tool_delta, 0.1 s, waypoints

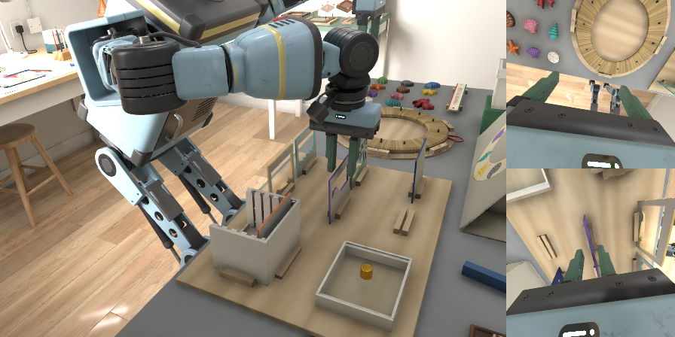R 144 372 677, 0 100 1, -88 0 48, 26. L 294 263 1147, 0 100 0, -48 0 -88, 110. Base. Camera 474, -2 48 88, 100 5 0

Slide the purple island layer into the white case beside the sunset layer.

R500500500500500500474 L500500500 B500500500
